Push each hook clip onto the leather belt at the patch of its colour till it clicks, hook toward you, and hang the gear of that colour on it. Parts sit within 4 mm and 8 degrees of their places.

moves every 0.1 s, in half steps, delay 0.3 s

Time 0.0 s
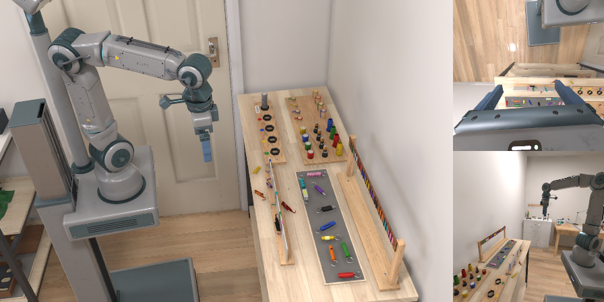C539 R466708508500600500485500599110e384644541

hold
R500494500
R500480500e500482500
R500464500e500464500
R500452500e500454500
R500448500e500456500
R500452500e500456500
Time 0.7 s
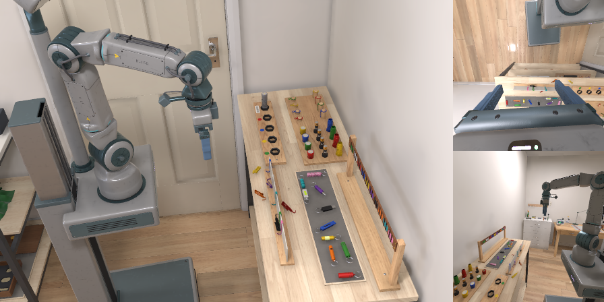C539 R466704508500600500485500599110e384641541

R500458500e500456500
R500466500e500456500
R500480500e500468500
hold
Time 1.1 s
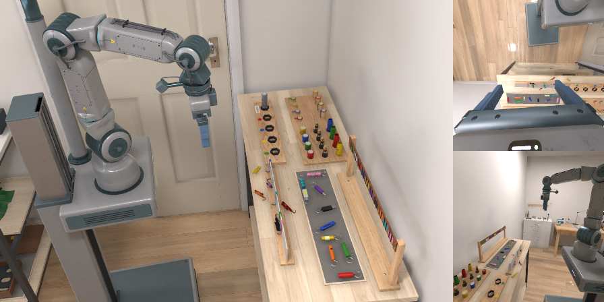C539 R466694508500600500485500599110e384632541

hold
hold
hold
hold
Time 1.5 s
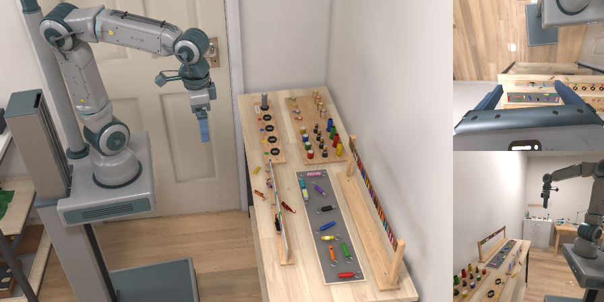C539 R466692508500600500485500599110e384628541

R500500500 B500500497
B500500490
B500500480
B500500469
R500500498 B500500461
B500500453
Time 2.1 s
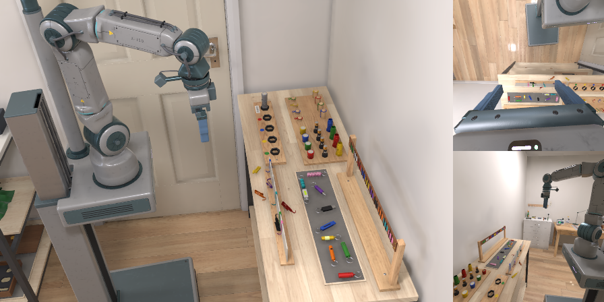C539 R465692507500600500487500599110e384628540

B500500447
B500500440
R498500498 B500500434
B500500427
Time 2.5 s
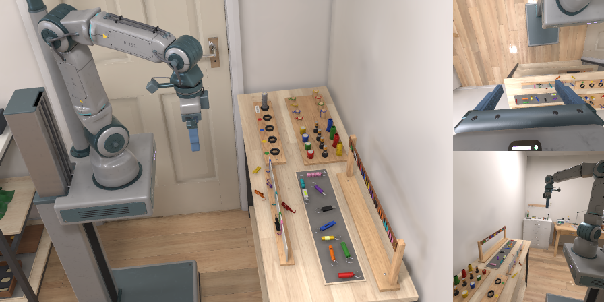C539 R459692496500600500498500600110e382628539

B500500422
B500500418
B500500416
B500500414
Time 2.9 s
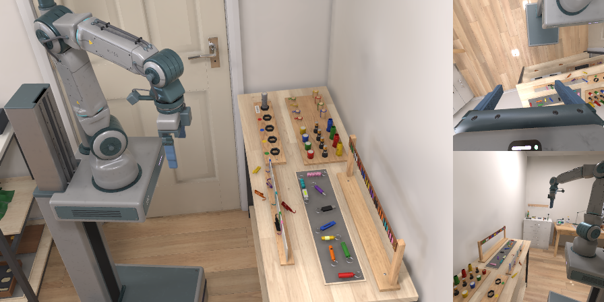C539 R447692480500600500518500598110e380628537

B500500413
B500500412
B500500413
B500500415
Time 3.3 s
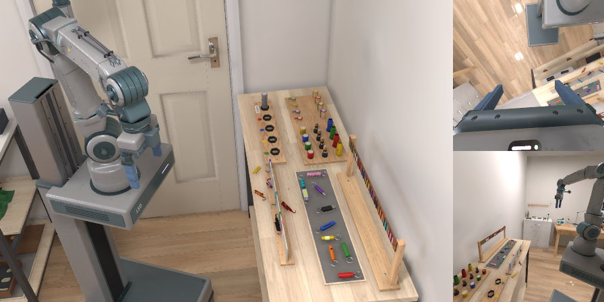C539 R427692465500600500541500591110e376628536

B500500418
B500500422
B500500427
B500500433
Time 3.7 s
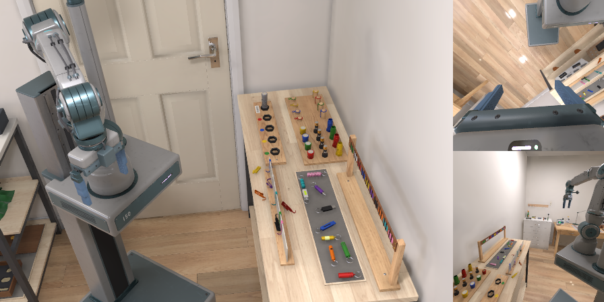C539 R404692454500600500562500579110e372628536

B500500439
B500500446
B500500453
B500500462
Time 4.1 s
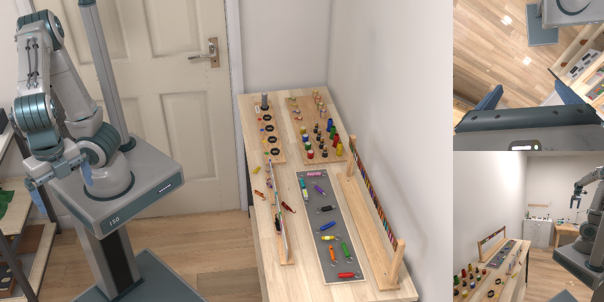C539 R384692449500600500577500564110e369628536

R502498500 B500500471
B500500480
R502500500 B500500489
B501500498
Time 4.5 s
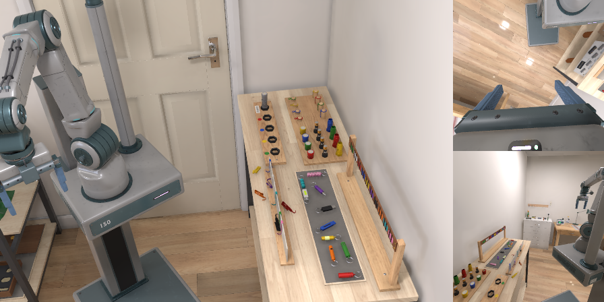C539 R370692449500600500584500554110e367628536

B505500510
B512500524
R504500499 B519501539
B525501552
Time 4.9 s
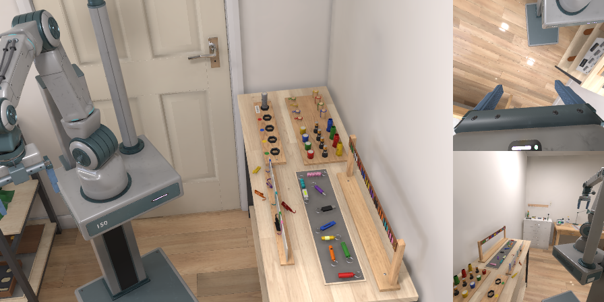C539 R368692449500600500586500552110e367628536

B529502561
B533502568
B537503574
B540503577
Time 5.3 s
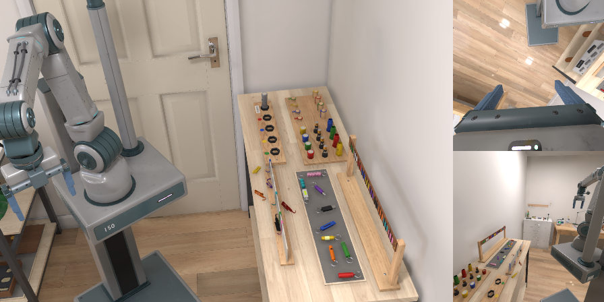C539 R385692442500600500579500561110e375628528

B540503580
R502500500 B540503579
B538503577
B536503571
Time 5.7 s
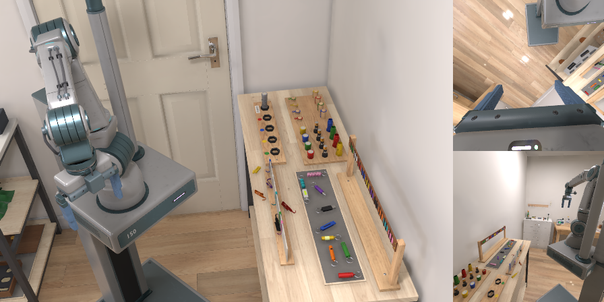C539 R413692435500600500566500575110e385628519

B532502564
B528502554
B522501544
B516501532
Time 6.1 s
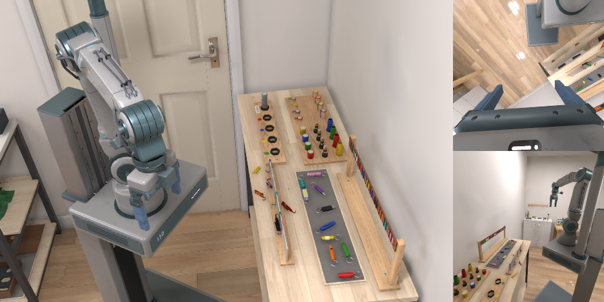C539 R448692435500600500548500588110e402628510

R496500499 B510501519
hold
hold
hold
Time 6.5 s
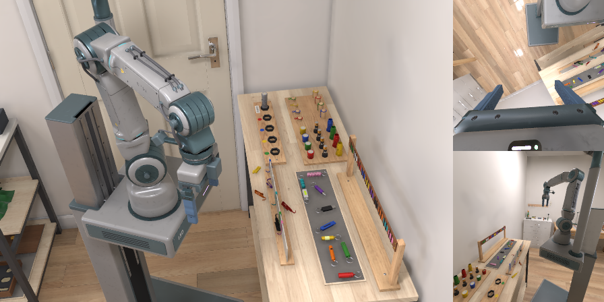C539 R470692438500600500535500594110e414628506

hold
hold
hold
hold
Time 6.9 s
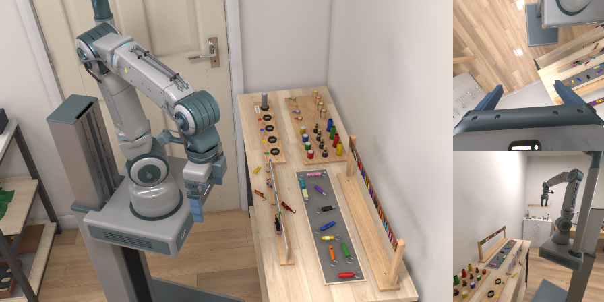C539 R470692438500600500535500594110e414628506

R513528524500512500488 B500500500
R528558548500522500473
R538578565500530500500
R541582572500534500485
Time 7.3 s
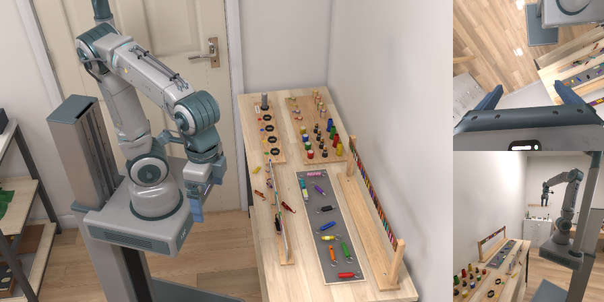C539 R471692439500600500535500594110e414628506

R543586574500534500500
R543586574500534500485
R543588574500534500500
R541588574500534500485
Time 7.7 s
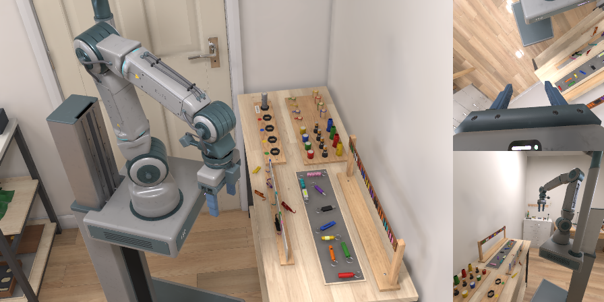C539 R478708452499600500555500584068e413628507

R541586574500534498500
R541586574500536498485
R543586574500536500500
R543586574502534500492
